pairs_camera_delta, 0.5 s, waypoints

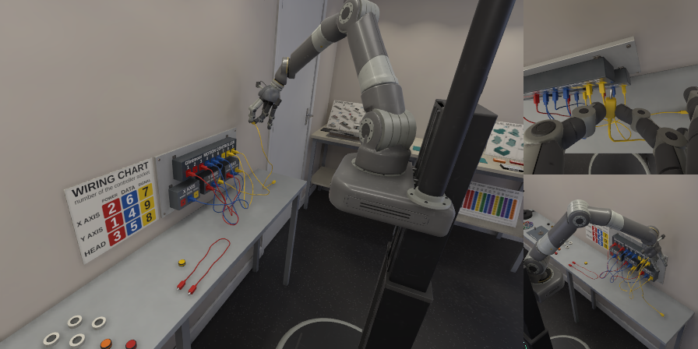R -35 -263 1322, -56 75 37, 56 1 83, 10, tips 0 -18 175, 30 101 174, 0 15 178, -30 103 173. Base. Camera 1523, 6 -91 -41

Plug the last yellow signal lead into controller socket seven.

position x=-71 y=+42 z=+30 rotation rx=-2.7 ry=-0.9 rz=+0.8 grip=-10 thumb thumb_x=+0 thumb_y=+6 thumb_z=-3 index index_x=+0 index_y=+0 index_z=+0 middle middle_x=+0 middle_y=-10 middle_z=-3 ring ring_x=+0 ring_y=+5 ring_z=-3 | base forward=+0 left=+0 turn_left=+0.0
